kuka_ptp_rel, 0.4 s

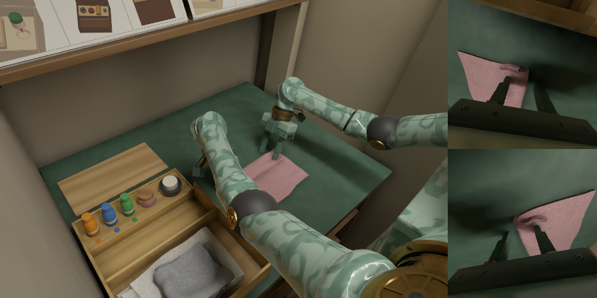R joints 49 13 -22 57 90 -119 -34, 548 -178 819, -13 40 -91, -99 2 15, 48. L joints 57 -12 -23 38 65 -115 -27, 540 6 820, -18 -23 -96, 98 -1 -19, 48. Torso joints 342. Base. Camera 135 416 1495, 53 -50 -69, -66 -75 4

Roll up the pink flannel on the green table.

R: PTP_REL {A1 -4.09, A2 1.76, A3 -0.13, A4 7.29, A5 1.97, A6 -1.77, A7 3.85}
R: GRIP(3.0)
L: PTP_REL {A1 -6.19, A2 1.12, A3 0.56, A4 11.07, A5 1.60, A6 -6.20, A7 5.40}
L: GRIP(8.1)
